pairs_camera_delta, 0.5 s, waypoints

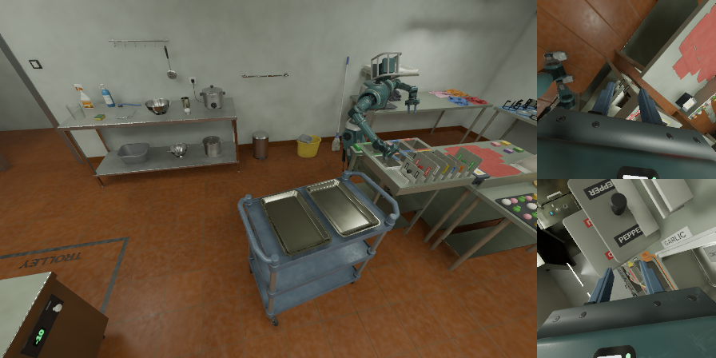R 973 -160 1556, 89 43 14, -36 49 79, 47. L 1416 -660 2096, 21 90 39, 62 18 -77, 42. Base. Camera 1882, 3 -76 -64

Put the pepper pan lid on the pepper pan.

R: position x=-23 y=+56 z=-48 rotation rx=+22.7 ry=+16.7 rz=+20.2 | L: position x=+0 y=+0 z=+0 | base forward=+0 left=+0 turn_left=+0.0
